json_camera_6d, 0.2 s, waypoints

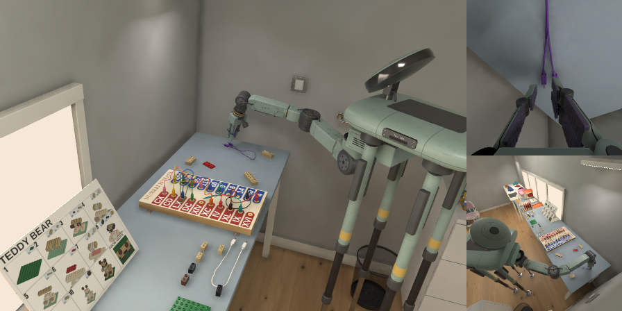R -3 -114 2140, -22 74 64, -80 23 -55, 26. Base. Camera 1749, 7 -88 -47
{"arm": {"position": [-0.003, -0.114, 2.140], "rotation": [0.555, 0.632, -0.541, -0.803, 0.235, -0.549], "gripper": 0.026}, "base": [0.000, 0.000, 0.000]}

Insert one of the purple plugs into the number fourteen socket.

{"arm": {"position": [-0.003, -0.112, 2.141], "rotation": [0.553, 0.632, -0.542, -0.803, 0.232, -0.549], "gripper": 0.026}, "base": [0.000, 0.000, 0.000]}
